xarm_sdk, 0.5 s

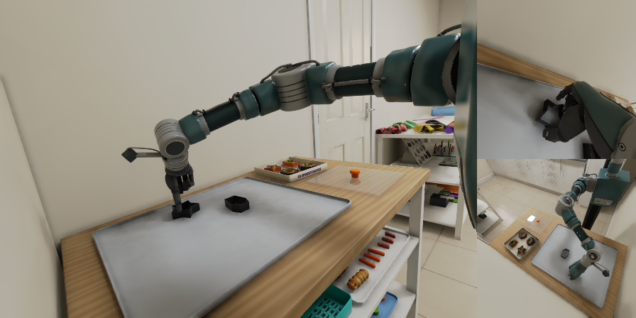R 692 -28 905, 0 0 -100, 83 -55 0, 46, tips 16 5 125, 15 88 126, 6 44 74, -10 40 66, -22 39 60. Base. Camera 128 314 1147, 65 -73 -21, -75 -65 -12
arm.set_servo_cartesian([692.4, -27.9, 905.0, -179.7, -0.1, 56.3])
arm.set_gripper_position(404)
arm.move_thumb(15.6, 5.4, 124.6)
arm.move_index(15.3, 88.4, 125.7)
arm.move_middle(6.2, 43.7, 74.3)
arm.move_ring(-9.9, 40.3, 65.7)
arm.move_little(-21.6, 38.9, 59.5)
base.move(0.0, 0.0, 0.0)

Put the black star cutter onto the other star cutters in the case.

arm.set_servo_cartesian([693.0, -27.7, 889.6, -179.7, -0.1, 56.1])
arm.set_gripper_position(326)
arm.move_thumb(15.5, 10.9, 124.6)
arm.move_index(15.3, 81.2, 125.7)
arm.move_middle(6.2, 43.7, 74.4)
arm.move_ring(-9.8, 39.9, 65.1)
arm.move_little(-21.5, 39.2, 59.5)
base.move(0.0, 0.1, 0.0)
